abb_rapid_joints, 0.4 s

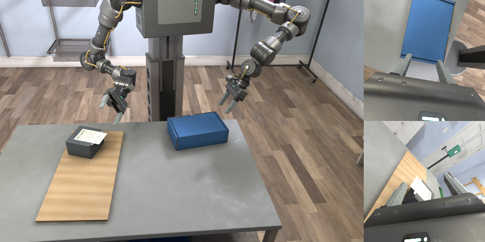R joints -21 27 -35 119 68 -17 -59, 393 -392 159, 87 -46 -18, -5 -45 89, 95. L joints 80 36 -112 107 -38 -3 63, 455 120 150, -2 -50 -87, -100 4 0, 64. Torso joints 799. Base. Camera 1484 -458 876, -77 28 -57, 32 95 4
T_ROB_R: MoveAbsJ [-21.3,26.7,-34.7,119.5,68.1,-16.8,-58.8], vmax, fine, tool0;
T_ROB_R: g_MoveTo 94.6;
T_ROB_L: MoveAbsJ [80.3,36.0,-112.4,107.5,-37.6,-2.9,62.8], vmax, fine, tool0;
T_ROB_L: g_MoveTo 63.9;
Set_torso [799.5];
Set_base [0.0,0.0,0.0];

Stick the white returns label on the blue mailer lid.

T_ROB_R: MoveAbsJ [-21.4,25.6,-34.0,108.1,65.6,-10.8,-48.5], vmax, fine, tool0;
T_ROB_L: MoveAbsJ [80.3,36.1,-112.4,107.6,-37.6,-2.9,62.8], vmax, fine, tool0;
Set_torso [798.4];
Set_base [0.1,0.0,0.0];
